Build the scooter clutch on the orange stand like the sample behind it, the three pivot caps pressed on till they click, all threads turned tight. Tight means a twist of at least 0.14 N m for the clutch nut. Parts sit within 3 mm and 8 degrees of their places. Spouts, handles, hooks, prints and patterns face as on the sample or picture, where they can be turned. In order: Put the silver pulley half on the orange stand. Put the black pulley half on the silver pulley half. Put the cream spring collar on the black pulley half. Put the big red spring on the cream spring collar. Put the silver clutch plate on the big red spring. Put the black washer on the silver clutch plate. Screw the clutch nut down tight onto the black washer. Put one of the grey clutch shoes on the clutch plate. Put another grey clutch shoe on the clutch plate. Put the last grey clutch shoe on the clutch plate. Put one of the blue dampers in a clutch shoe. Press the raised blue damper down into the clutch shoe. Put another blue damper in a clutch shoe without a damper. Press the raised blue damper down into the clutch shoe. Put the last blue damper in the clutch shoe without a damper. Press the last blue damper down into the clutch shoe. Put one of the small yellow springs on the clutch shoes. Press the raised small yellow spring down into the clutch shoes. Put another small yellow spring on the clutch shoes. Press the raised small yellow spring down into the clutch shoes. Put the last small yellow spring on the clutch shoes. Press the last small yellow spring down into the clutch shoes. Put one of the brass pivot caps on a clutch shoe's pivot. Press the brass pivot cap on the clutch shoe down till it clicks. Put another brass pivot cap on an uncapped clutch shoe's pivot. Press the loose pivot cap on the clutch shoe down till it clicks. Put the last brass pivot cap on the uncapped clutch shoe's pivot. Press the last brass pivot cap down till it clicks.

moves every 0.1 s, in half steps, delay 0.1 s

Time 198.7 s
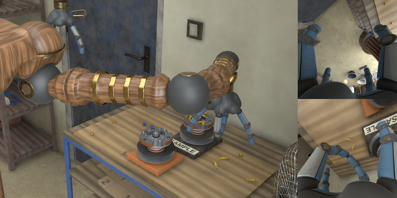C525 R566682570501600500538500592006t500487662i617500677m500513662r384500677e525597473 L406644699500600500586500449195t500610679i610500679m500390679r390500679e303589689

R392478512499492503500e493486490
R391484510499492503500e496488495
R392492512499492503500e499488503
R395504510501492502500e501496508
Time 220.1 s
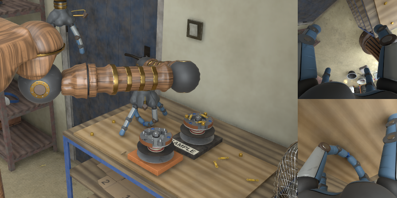C525 R502718647500600500430500571007t500487662i634500667m501513662r365500666e531619550 L405644699500600500586500449195t500610679i610500679m500390679r390500679e303589688

R499496498i492500505m499490493r508500505
R499486498i495500503r508500505
R498474494i498500501r508500505
R498458481i496500502r509500505e504474489
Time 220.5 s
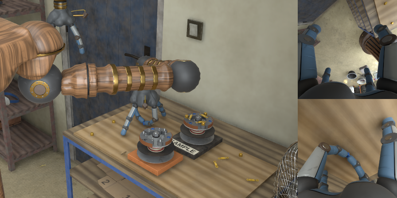C525 R502715647500600500430500571007t500487662i628500672m500513662r375500672e531617550 L405644699500600500586500449195t500610679i610500679m500390679r390500679e303589688

R499444463500502500500i495500503r507500504e509462470
R498436440e512462447 Le505498502
R500436424i496500502r504500502e513460434
R501442410e511464424
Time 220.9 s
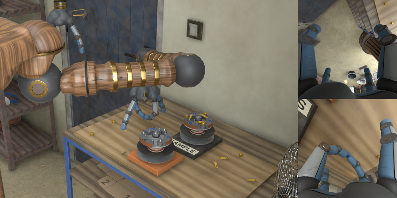C525 R502702635500600501430500572007t500487662i623500674m500513662r382500676e534608538 L405644699500600500586500449195t500610679i610500679m500390679r390500679e303589688

R501444406e508464416
R501448406i497500501e504468413
R500452404e499468411
R500456402499502503500e494468405
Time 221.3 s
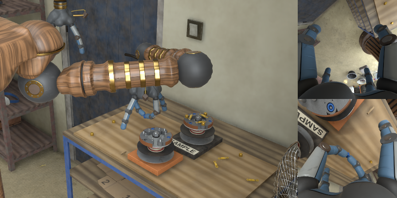C525 R503690614501600501430500572007t500487662i619500676m500513662r383500677e535599516 L406644699500600500586500449195t500610679i610500679m500390679r390500679e303589688

R499460400i497500501r501500500e489472403
R501462400e484474400
R500468398e477478401
R499476396e471482402
